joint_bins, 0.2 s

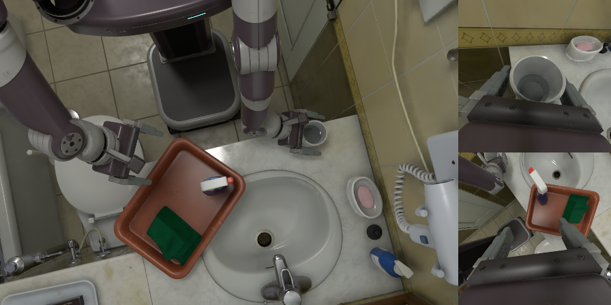R joints -1 5 35 103 45 34 80, 433 -96 332, 18 40 -90, 90 -44 -2, 94. L joints -6 59 76 32 84 -57 164, 450 336 51, 30 81 -50, 94 -34 0, 94. Torso joints 850. Camera 521 62 1078, -8 1 -100, 23 97 -1

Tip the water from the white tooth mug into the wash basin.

128 128 128 128 128 128 128 255 128 128 128 128 128 128 128 146 128
